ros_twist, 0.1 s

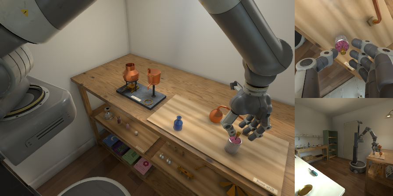R 442 -548 130, 6 -9 -99, 55 -83 10, 28, tips 0 -27 176, 30 26 178, 0 25 178, -30 26 178. Camera -56 -449 572, 70 39 -60, 48 -87 -1

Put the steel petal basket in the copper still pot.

twist: {linear: {x: -0.003, y: -0.004, z: -0.033}, angular: {x: 0.00, y: 0.00, z: 0.00}}
gripper: {position: 0.018}
thumb: {thumb_x: 0.000, thumb_y: 0.013, thumb_z: 0.000}
index: {index_x: 0.000, index_y: 0.000, index_z: 0.000}
middle: {middle_x: 0.000, middle_y: -0.011, middle_z: 0.000}
ring: {ring_x: 0.000, ring_y: 0.000, ring_z: 0.000}
